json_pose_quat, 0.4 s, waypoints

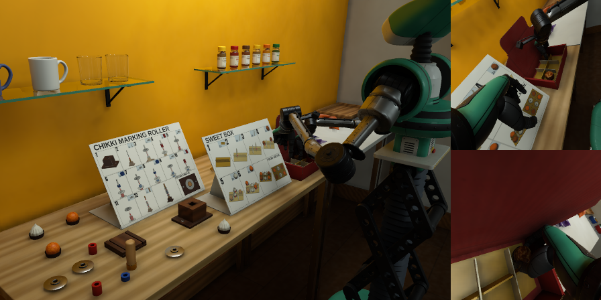R 512 -168 42, -5 1 -100, 71 -70 -4, 20, tips 15 22 124, 15 69 125, 6 45 63, -10 43 56, -22 41 51. L 402 138 173, -4 -14 -99, -73 68 -7, 38, tips 15 -10 124, 15 -84 126, 6 -43 74, -10 -41 66, -22 -39 59. Base. Camera -319 1431 660, 60 -74 -32, -77 -64 3
{"right": {"position": [0.512, -0.168, 0.042], "rotation": [0.015, -0.922, -0.386, 0.021], "gripper": 0.020, "thumb": [0.015, 0.022, 0.124], "index": [0.015, 0.069, 0.125], "middle": [0.006, 0.045, 0.063], "ring": [-0.010, 0.043, 0.056], "little": [-0.022, 0.041, 0.051]}, "left": {"position": [0.402, 0.138, 0.173], "rotation": [0.045, 0.396, -0.916, 0.056], "gripper": 0.038, "thumb": [0.015, -0.010, 0.124], "index": [0.015, -0.084, 0.126], "middle": [0.006, -0.043, 0.074], "ring": [-0.010, -0.041, 0.066], "little": [-0.022, -0.039, 0.059]}, "base": [0.000, 0.000, 0.000]}

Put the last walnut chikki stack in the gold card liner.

{"right": {"position": [0.512, -0.168, 0.034], "gripper": 0.015, "thumb": [0.015, 0.023, 0.124], "index": [0.015, 0.068, 0.125], "middle": [0.006, 0.045, 0.062], "ring": [-0.010, 0.043, 0.055], "little": [-0.021, 0.041, 0.052]}, "left": {"position": [0.402, 0.139, 0.173], "gripper": 0.039, "middle": [0.006, -0.043, 0.075], "little": [-0.021, -0.039, 0.059]}}
